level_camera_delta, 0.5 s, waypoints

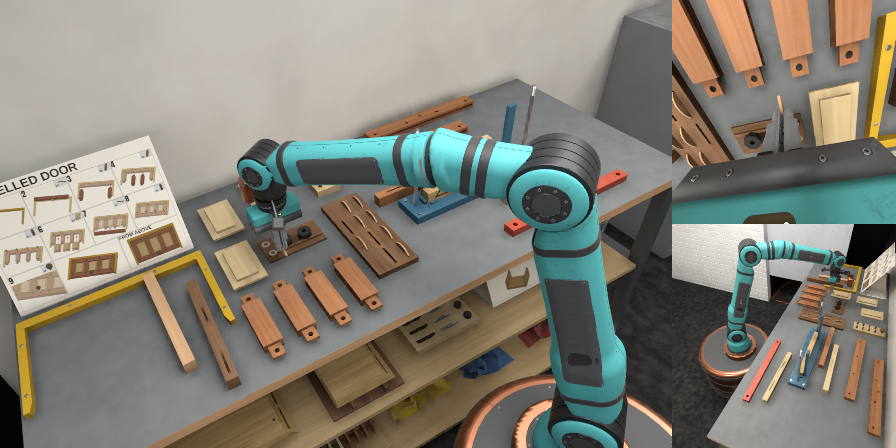R -195 825 881, 1 100 1, -88 1 -47, 3. Base. Camera 915, -5 66 75, 100 8 0

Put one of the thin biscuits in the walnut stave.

R366508387499501501497 B500500500
